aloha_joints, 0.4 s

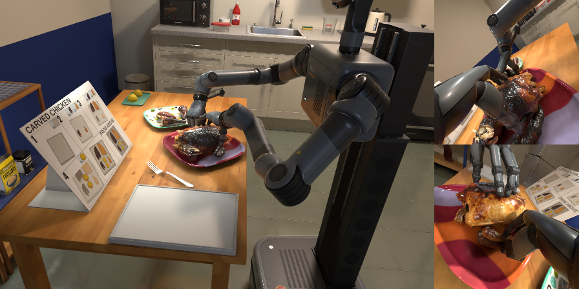R joints 10 62 -16 105 96 -65 -40, 499 -275 776, -12 16 -98, 50 86 8, 1, tips 16 34 122, 25 58 124, 6 44 66, -13 41 58. L joints 41 34 -72 119 13 -43 43, 444 -148 838, 19 -31 -93, -48 80 -37, 96, tips 17 13 122, 29 -106 124, 6 -107 125, -18 -107 121. Torso joints 581. Base. Camera 501 996 1411, -6 -88 -48, -100 4 5
[0.718, 0.597, -1.256, 2.073, 0.232, -0.757, 0.744, 1.00, 0.017, 0.013, 0.122, 0.029, -0.106, 0.124, 0.006, -0.107, 0.125, -0.018, -0.107, 0.121, 0.181, 1.080, -0.284, 1.829, 1.683, -1.141, -0.691, 0.01, 0.016, 0.034, 0.122, 0.025, 0.058, 0.124, 0.006, 0.044, 0.066, -0.013, 0.041, 0.058, 0.581, 0.000, 0.000, 0.000]

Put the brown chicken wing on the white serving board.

[0.719, 0.597, -1.256, 2.073, 0.234, -0.758, 0.744, 1.00, 0.017, 0.013, 0.122, 0.029, -0.106, 0.124, 0.006, -0.105, 0.125, -0.018, -0.106, 0.120, 0.177, 1.089, -0.266, 1.814, 1.702, -1.155, -0.712, 0.00, 0.018, 0.043, 0.120, 0.024, 0.050, 0.121, 0.006, 0.045, 0.064, -0.013, 0.043, 0.056, 0.581, 0.000, 0.000, 0.000]
